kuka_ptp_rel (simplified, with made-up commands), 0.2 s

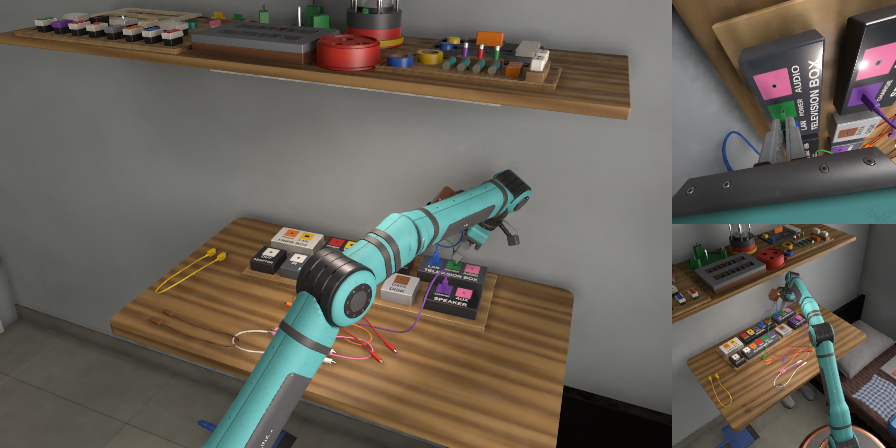R joints 12 38 55 24 99 -116, 968 -101 81, -11 43 -90, -97 -26 -1, 7. Base. Camera -248 -594 864, 71 52 -48, 59 -81 1

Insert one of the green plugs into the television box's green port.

PTP_REL {A1 0.64, A2 0.69, A3 -0.41, A4 2.77, A5 1.42, A6 -0.21}
GRIP(0.0)
